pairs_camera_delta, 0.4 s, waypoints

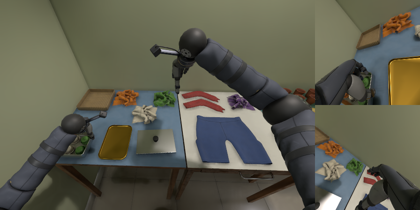R 81 -96 557, 0 73 68, 1 -68 73, 96, tips 15 -12 123, 21 106 124, 4 106 125, -13 107 122, -28 104 102. L -340 143 657, 0 73 68, 54 58 -61, 29, tips 15 -17 124, 15 -78 125, 6 -43 74, -10 -40 66, -21 -39 59. Base. Head 0 43. Camera 634, 0 -73 -68

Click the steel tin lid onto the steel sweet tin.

R: position x=+0 y=+0 z=+0 | L: position x=+161 y=+3 z=+2 rotation rx=+0.2 ry=+8.5 rz=+7.8 grip=-1 thumb thumb_x=+0 thumb_y=+0 thumb_z=+0 index index_x=+0 index_y=+0 index_z=+0 middle middle_x=+0 middle_y=+0 middle_z=+0 ring ring_x=+0 ring_y=+0 ring_z=-1 little little_x=+0 little_y=+0 little_z=+0
